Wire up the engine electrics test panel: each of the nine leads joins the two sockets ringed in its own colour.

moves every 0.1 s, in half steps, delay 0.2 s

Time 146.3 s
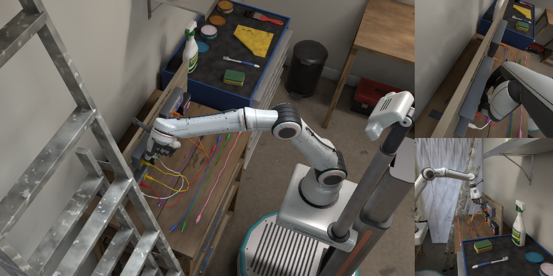C551 R462882530458589482538535586000t523556654i526581657m509564589r486561580l469559572e583802515

R518502498t500498500i500503500l501500500
R520502498501498504500t500493500i499506500m500499502r500499502l501499501
R520502498503500503500t501492500i500503500m500499508r500496505l500499502
Rt501492500m500497511r500497509l501496505
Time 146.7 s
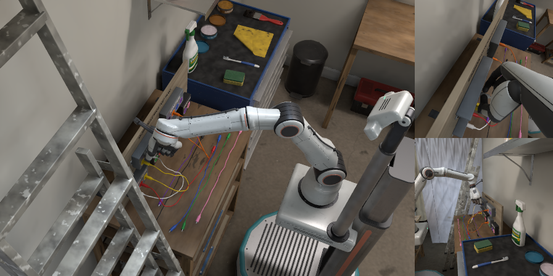C551 R464883530457589482537535586000t523553655i526584657m509564589r486561580l469559573e586799515

R506498498501500502500t501497500i500499500m500498511r500499506l501499506
Rt501500500m500499508r500500504l501499504
Rm500500503r500500503l501500502
Rm499501503r500500503l500500502
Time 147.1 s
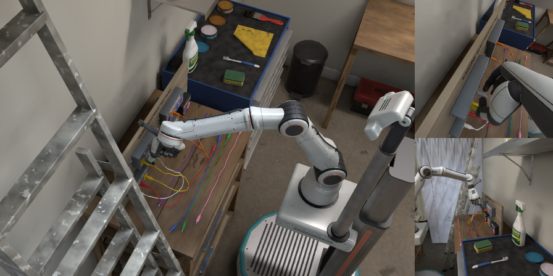C551 R466883530456588483536534587007t524545655i525587657m509561603r486558588l469557579e588798515

Rt500501500r500500503l500500502
Rt500499500i500501500r500500503l500500502
R499498504r500500503l501500502
R497498505t500503500i500497500l501499503
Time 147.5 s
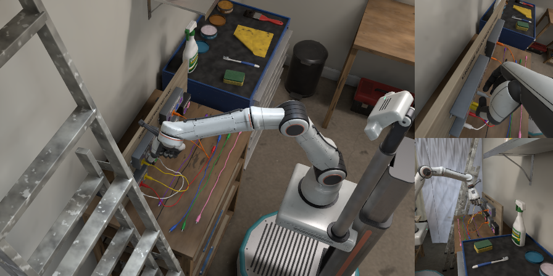C551 R466883530456588483536534587007t524546655i525587657m509561605r486558591l469556581e588798515

Rt500505500i500494500l501499503
Rt500505500
Rt500504500i501494499
Rt500498500i501494499
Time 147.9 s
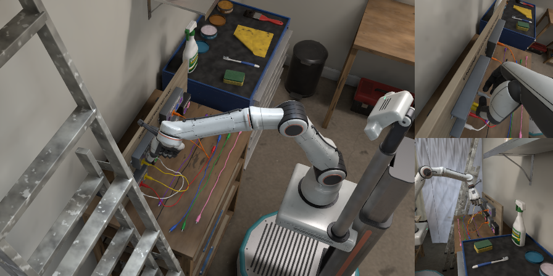C551 R465883530456588483536534587003t524549655i525584657m508562605r486558594l470555584e587798515

Ri501494500
Ri500495500
Rt501511495i501491494m500500498r500500498l500500498
Rt503522490i504483488m501500495r500500496l501500496
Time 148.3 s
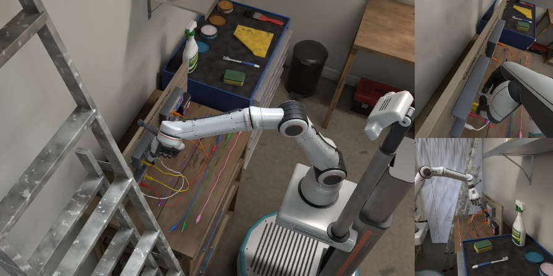C551 R465883530456588483536534587001t524548655i526579657m508562605r486558594l470555585e588798515

Rt503522490i504483488r500500496l501501496
Rt503522490i504482489m500500495r500500496l502501496
Rt503524488i505479487m500500495r500500496l501501496
R501496502t503526485i505476484r500500496
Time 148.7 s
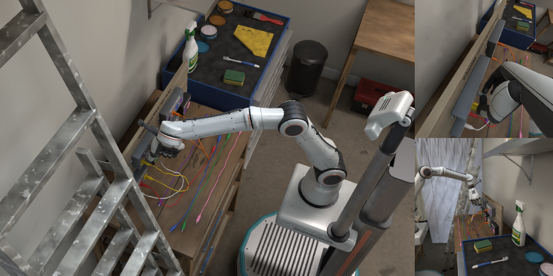C551 R465883530456588483536534587000t525551654i526577656m509562601r486557590l470556581e588798515

Rt504528483i506474482m500500496r500501496l500501497
Rt504530483i506473481m500500496r500501496l500501497
Rm500500496r500501496l500501497
Rm500500496r500501496l500501497
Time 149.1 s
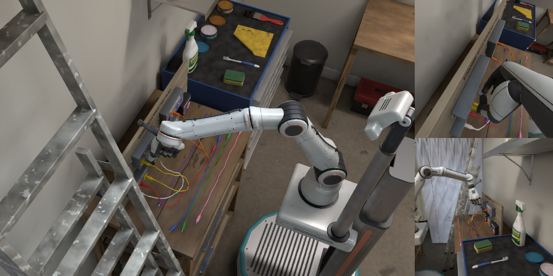C551 R465883530456588483536534587000t525552655i526577657m509562595r486558585l470557577e587798515

hold
Ri506472480m500501497r499502498l500501498
hold
R499498504499498498500
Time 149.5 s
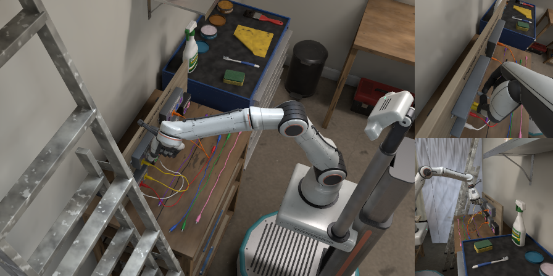C551 R465883530456588483536534587000t524553655i526577657m509562591r486559581l469558573e587798515

R499498504499496496500m500501500r500502499l500501500
R498496507
R496496508497496499500
R490498509
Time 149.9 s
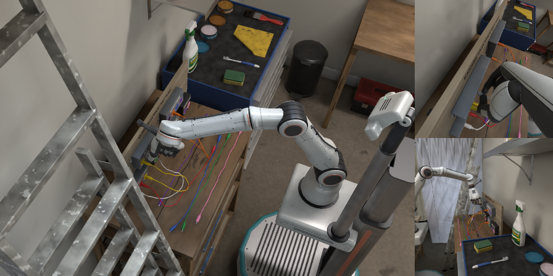C551 R465883530458589482535534587000t524553655i526577657m509563589r486561580l469559572e587799515

R486498510
R488498508
hold
hold
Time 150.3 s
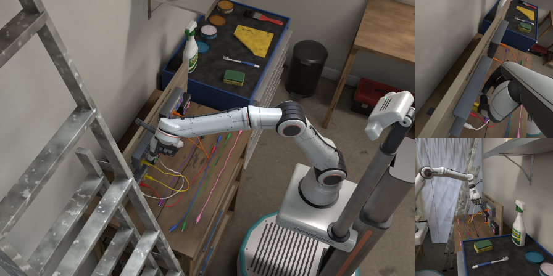C551 R464883530459589481534535587000t523553655i526578657m509564589r486562580l469560572e586800515

R494498506t503515492i503485491
R497498505t501500500i500499500
R501498504t500499500i500501500
R505498503t500498500i500502500
R511492501t500498500i500503500
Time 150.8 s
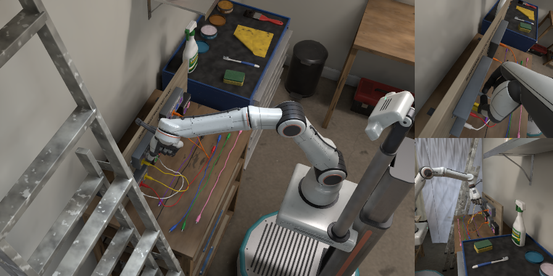C551 R464883531458589481534535588000t523552655i526578657m509564589r486562580l469560572e586799516

R517484501t500498500
R530478497t501493500i499508500m500499506r500497504l501497503
R546476492t501496499i499507499m500498510r500498504l500498504
R562478479502494499500t501497500i499505499m500497511r500497509l501497508
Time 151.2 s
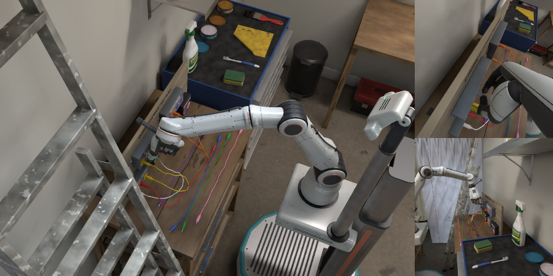C551 R467880530458589481534535588003t523549655i526582657m509563590r486561580l469559573e590797516

R572486467506488498500t501507500i501495500m499500511r500498511l501498510
R564498455510478499500i501495500
R550510447512468498500t501507500i501495500
R544518440513462500500i500494500
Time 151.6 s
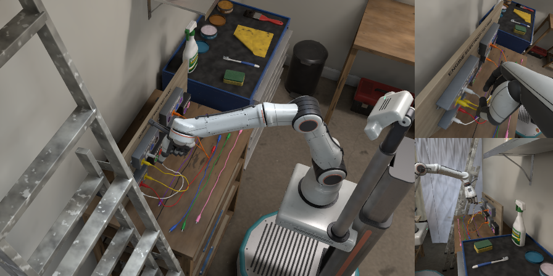C551 R480878525459589481528532591003t524549655i526585657m509561603r486557591l469556582e603789514

R540520441513460502500t500502500
R540520441514458504500t499502500i500494500
R540520439514458504500t500503500i501495500
R540520441513460507500t500504500i501496499
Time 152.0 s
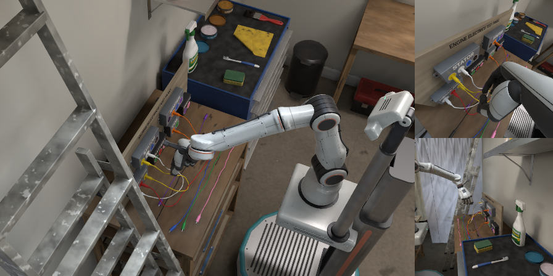C551 R490883510465591479496521598000t524554655i526578658m509562605r486557594l470555585e614786512

R540520441513458507500t500504500i500497499
R539520442511458507500t500503498i500495497m500500499l500500499
R539522442509458510500t501506496i501492496m500499495r500500496l501501496
R539534444507460510500t501501498i501496498
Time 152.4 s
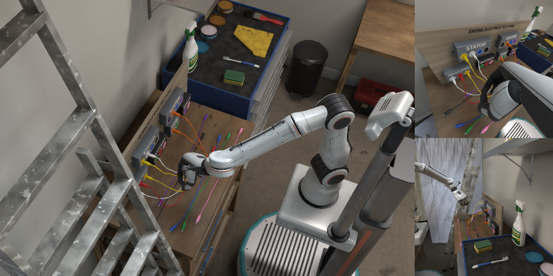C551 R497887499467592478468511594000t524557655i526576657m509562605r486557594l470555585e624783512

R536552447507462510500t500501499m500500495r500500496l501501496
R524582463504474507500i500498499m500500495r500500496l500500497
R515604481501486504500t500501499i500499499m500500497
R507606496t500497500i500504500m500499500r500500499l500500499
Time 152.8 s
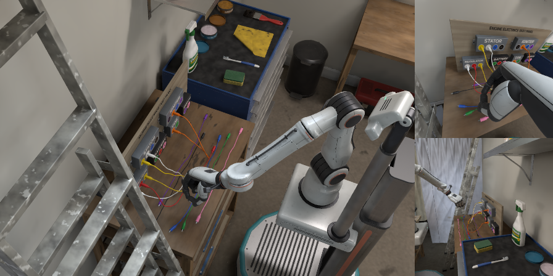C551 R504896486466591475442501582000t524556654i527574657m509562600r486557589l470557580e626783512

R504588501498498501500t500490500i499513500m500500503r500500503l500500502
R501564504t500485501i498518500r499501505
R501540504i498515500m500500503r499501505l500500502
R501518504t500493500i498508500m500500503r500500503l500500502
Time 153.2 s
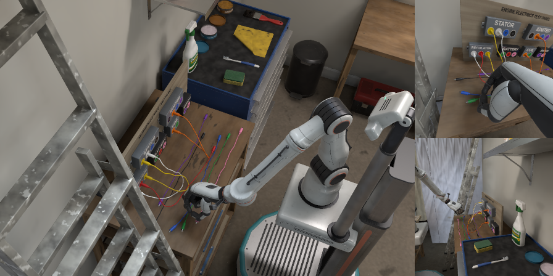C551 R506917484467591474438500579000t524550654i526582656m509561599r486557589l470556580e614786506

Ri499502500m500501505r500500502l500500502
Rm500501504l500500502
Rr500500501l501500502
hold
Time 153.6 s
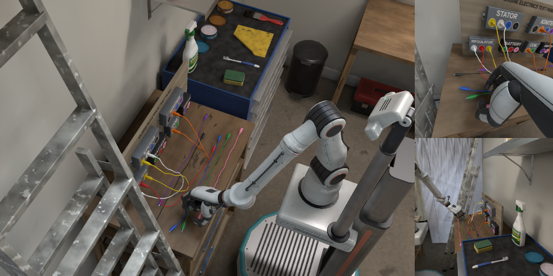C551 R506921485467591474439500579016t524540654i524593656m509562605r486558593l469556583e612787506

Rl501499501
R499500503
hold
Rt500501500
hold
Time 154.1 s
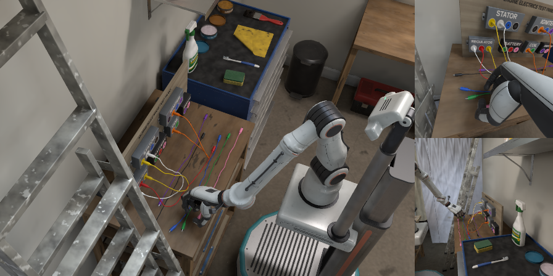C551 R505921485467591474439500579016t524540654i524593656m509562605r486557594l470555584e612787506

hold
R487510491
R473524481
R468538477
R470542478
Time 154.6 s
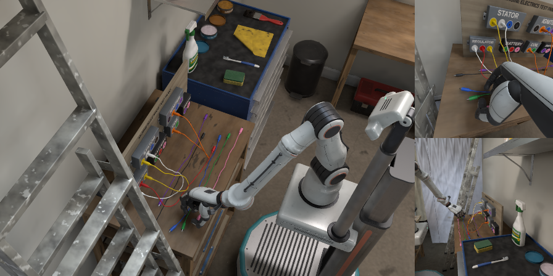C551 R501925482467591474439500579015t524541654i524593656m509562605r486557594l470555584e608789503

R481538487
R494528495
R503512501i500499500
Rt500502500i500499501
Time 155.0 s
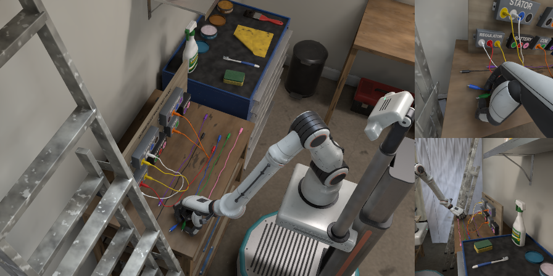C551 R497931480467591474439500579015t524541654i525592655m509562605r486557594l470555584e599793499

Rt500504500i500501501
hold
Rt500503500
Ri499502501
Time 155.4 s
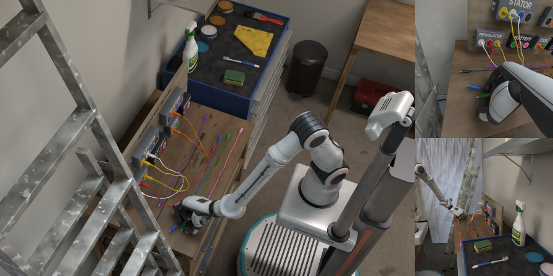C551 R497932480466590474439500579012t525544654i525593655m509562605r486557594l470555584e599793499

Rt499502500
Ri499502502
Rt500502501
hold
Rt500502500
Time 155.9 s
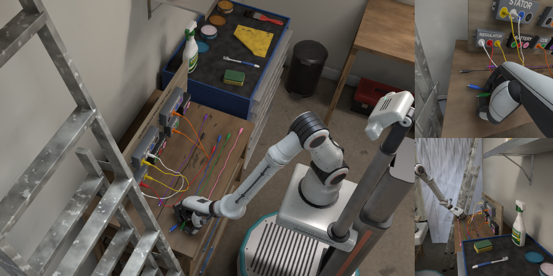C551 R497932479466590474439500579011t525546654i524594655m509562605r486557594l470555584e599793499

R503508501t500502500
hold
hold
Rt499501500
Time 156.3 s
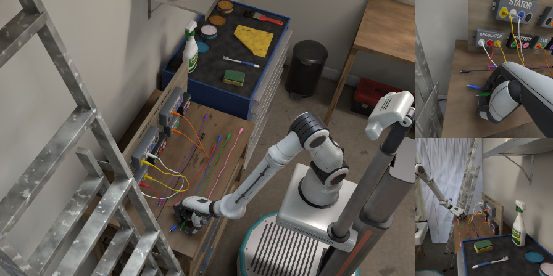C551 R497931479466590474439500579009t525548654i524594655m509562605r486557594l470555584e599793499

Rt499501500
hold
Rt500498500i500501501
Rt500501499i500497500m500500498r500500498l500500499
Rt500506497i501493499m500499495r500500496l501500496
Rt500509496i501490498r500500496l501501496
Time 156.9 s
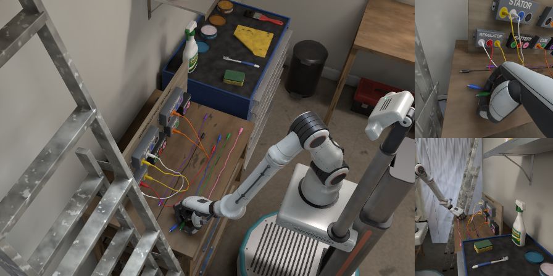C551 R497932479466590474439500579008t525549654i525593655m509562605r486557594l470555584e599793499

Ri501491498m500500495r500500496l501501496
Rt501506498i501493499m500500495r500500496l501501496
Rt501504499r500500496
Rt501505499i501495500m500500496r500501496l500501497
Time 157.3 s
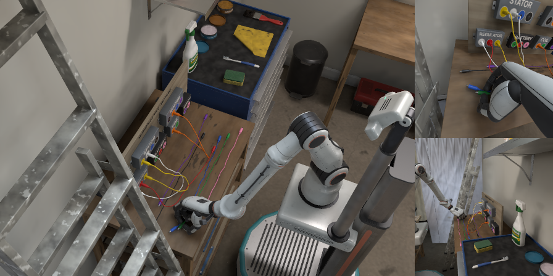C551 R497932479466591474439500579000t525556651i526585652m509562598r486557588l470556579e599794499

Rt501506498i501494499m500500496r500501496l500501497
Rt500506498m500500496r500501496l500501497
Rt500507498i500493499m500501496r499501496l500501497
Rm500501497
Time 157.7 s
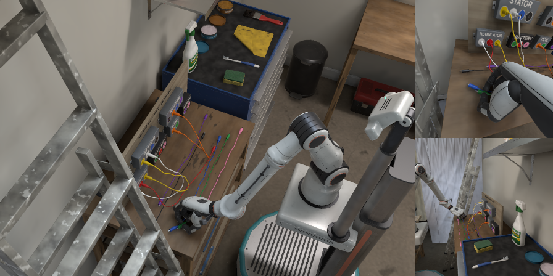C551 R497932479466591474439500579000t526557652i526584653m509561594r486558584l470558575e599794499

Ri501492498m500502498r499502498l500501498
Rt500508497m500502498l500501499
Ri501492498r500502499
Rr500502499
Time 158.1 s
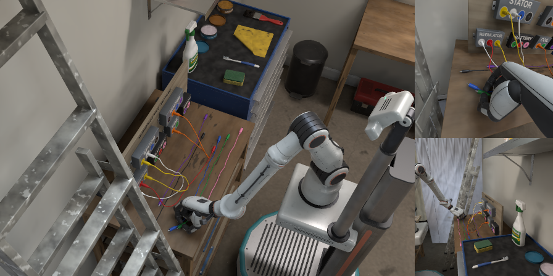C551 R497932479466590474439500579000t525557653i526584654m509563590r486559581l469559573e599793499

hold
Rt501512494i502488495
Rt502514493i503486495
Ri503486494
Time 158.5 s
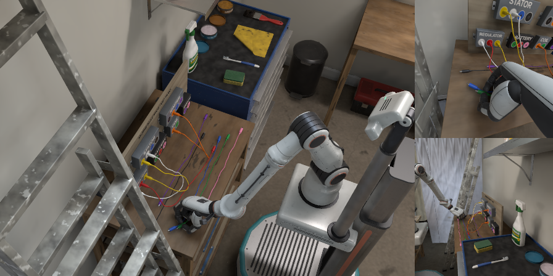C551 R497932479466590474439500579000t525557653i526584654m509564589r486561580l469559572e599793499

R503502501
R503498501t501515492i502486494
R505494503
R506488505
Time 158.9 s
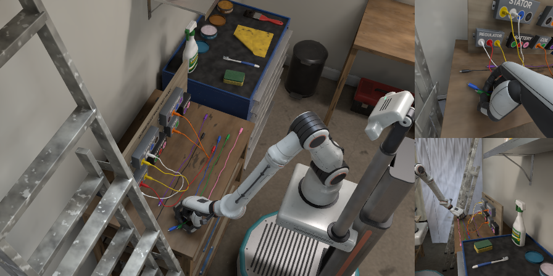C551 R497932480466591474439500579000t526557653i527584655m509564589r486561580l469559572e599793499

R508480506i501485493
R508472506
R508472506
R506476506
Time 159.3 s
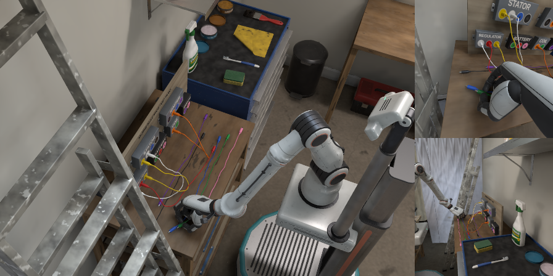C551 R499929480467591474439500579000t525558654i526583655m509564589r486561580l469559572e603791501

R504484505
R503492501
hold
hold
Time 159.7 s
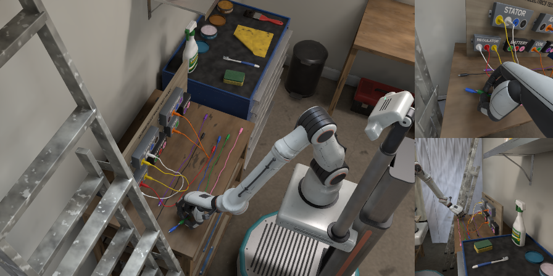C551 R499925481467591474439500579000t525557654i526583655m509564589r486561580l469559572e605790502

hold
R517480514
R528454523t501514493i502487494
R528416523t501513493i502488494
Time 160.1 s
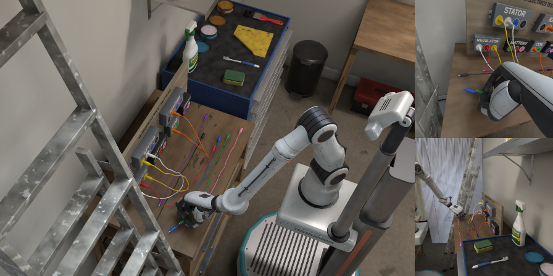C551 R500923482467591474439500579000t525557654i526583655m509564589r486561580l469559572e607789503

R519390515500502500500t501512494i502489495
R520382523499510498500
R531398539499518496500t501511494
R546448561496530495500i502490495
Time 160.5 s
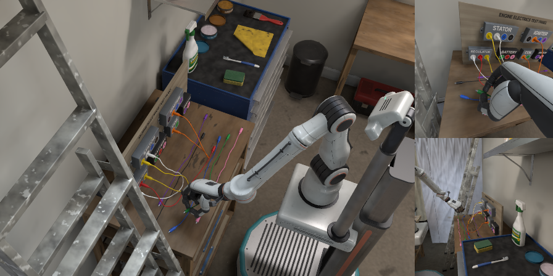C551 R506902486465590475442500581000t525557654i526583656m509564589r486561580l469559572e625783512

R555500577496540493500
R549530585495546491500
R539536586493548492500
R518536585494548494500
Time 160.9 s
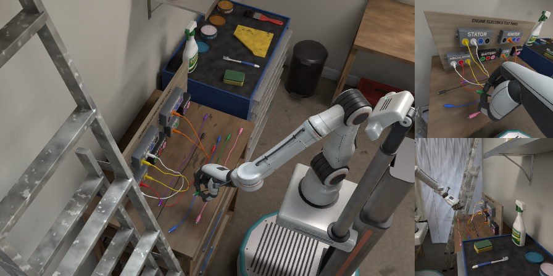C551 R517899504463591482470506595000t525557654i526583656m509564589r486561580l469559572e634782516

R494534581494548494500
R464532580494548495500
R441530579494548495500
R420530579494548495500
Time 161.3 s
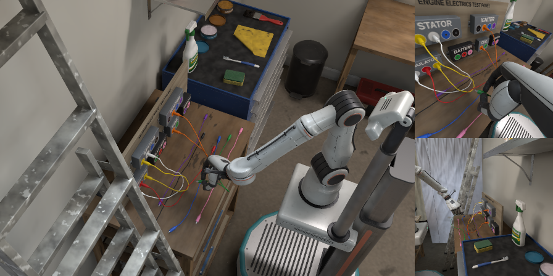C551 R513906521461592490504513599000t525557654i526583656m509564589r486561580l469559572e624783514

R410528576495546497500
R410524568496538499500
R419516555496526501500
R437510539499514503500
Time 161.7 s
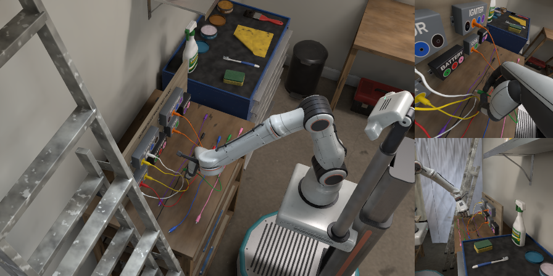C551 R496912535462592497532517593000t525557654i526583656m509564589r486561580l469559572e600791513

R455504524
R476500512
R489496505
hold
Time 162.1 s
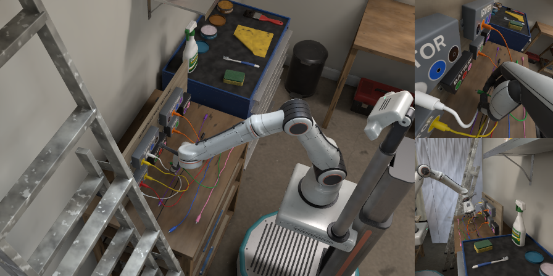C551 R485913541462592498538518591000t525557654i526583656m509564589r486561580l469559572e590796515

R501498502
hold
hold
hold
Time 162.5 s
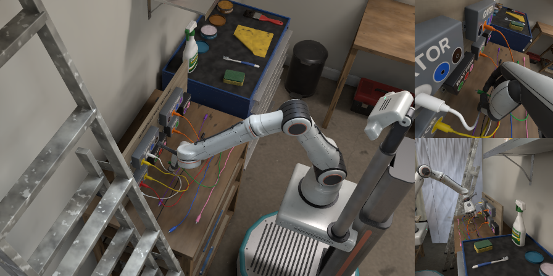C551 R485913541461592498537517591000t525557654i526583656m509564589r486561580l469559572e590797515

hold
hold
hold
R504496499
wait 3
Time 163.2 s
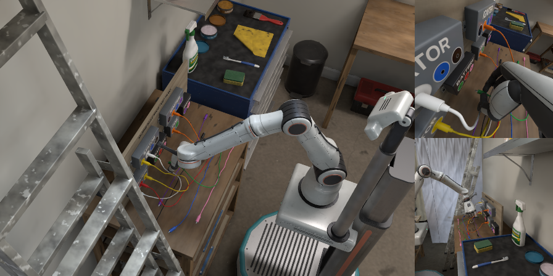C551 R485913541461592498537517591000t525557654i526583656m509564589r486561580l469559572e590796515

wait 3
R481496506501502502500
R461494510
R458496513501502502500
R466496513
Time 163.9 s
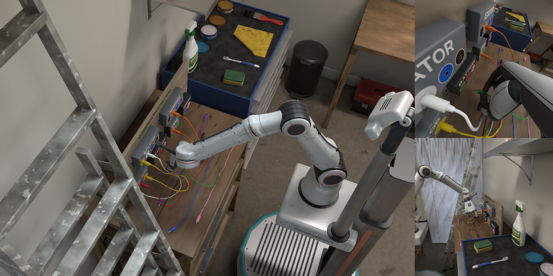C551 R479913542460592499538517591000t525557654i526583656m509564589r486561580l469559572e587798515

R478498511
R484496509
R488498508
R489496505
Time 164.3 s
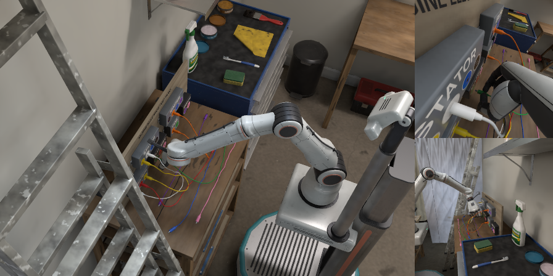C551 R474913544460592499539517591000t525557654i526583656m509564589r486561580l469559572e583802516

R495498504
hold
hold
hold
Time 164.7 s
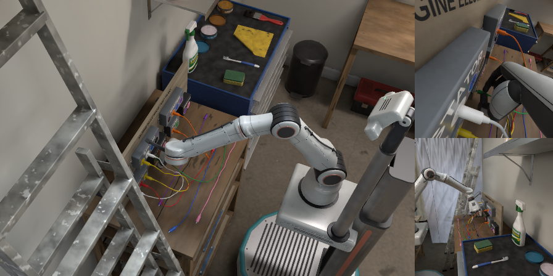C551 R473913545460592499539517591000t525558654i526583656m509564589r486561580l469559572e582802516

hold
R501496502
R498494501t503518490i504483491m500499501l501499501
R498492501t504527484i505475485
R498494501t505527483i505474484m500500501
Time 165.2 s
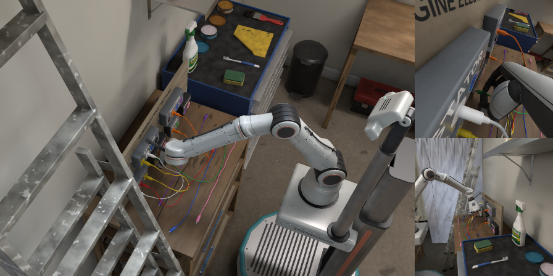C551 R473912545460592499539518591000t525558654i526583656m509564589r486561580l469559572e582802516

R499498503i503473482l500501500
R499504504t506527482m500501499
Ri506473483m500500499
R499502504
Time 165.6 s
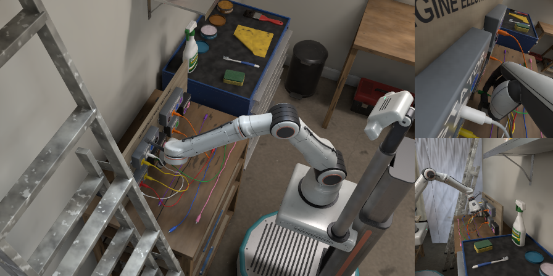C551 R472913545460592499538518591000t524558654i526583656m509564589r486561580l469560572e581803516

R497498503500502500500
R495494504500504500500
R489494505
R484496509
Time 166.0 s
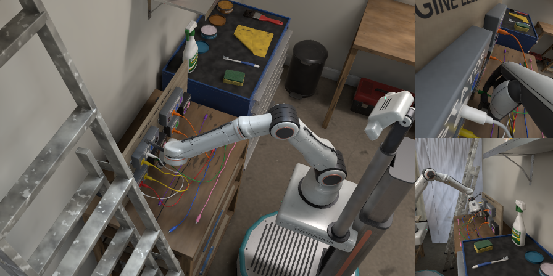C551 R472913545460592500540517590000t523558654i525583656m509564589r486561580l469560572e581803516

hold
hold
R494496506
hold
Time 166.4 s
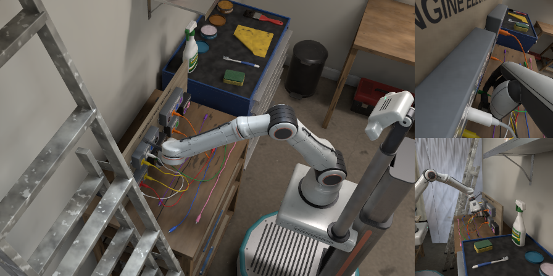C551 R471913545460592500540517590000t523558654i525583656m509564589r486561580l469560572e580804516

R495496506t503515492i503486493
R499496503t501500500i500499500
R501496502t500499500i500501500
R504498501t500498500i499502500
R510496499t500498500i500502500
R516486497t500497500i500503500
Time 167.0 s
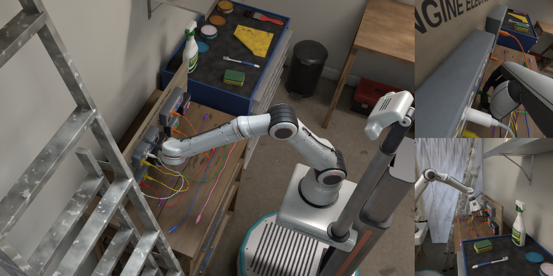C551 R471912546460591500540517590000t523556654i525585656m509564589r486561580l469560572e580804516

R527478494t500490500i499505500m500499506r500497504l501497503
R545474488t501491500i500503500m500499508r500498504l500498504
R563470487500504500500t501505500i500495500m500498516r500497513l501496512
R579464490500508500500t501506500i501495500r500498511
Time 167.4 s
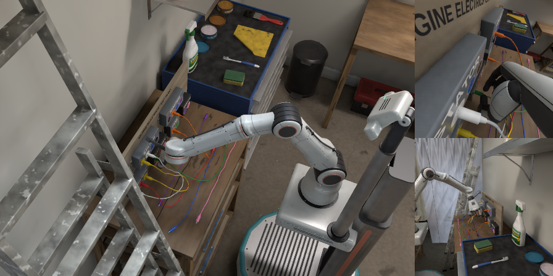C551 R476909544459591500540518590006t523548654i525589656m509563594r486559583l469557575e586800515

R592454501499518498500i501495500
R602440519501530497500t500503500i500495500
R606430532501538496500t500502500i500495500
R611428539501544496500i500495500
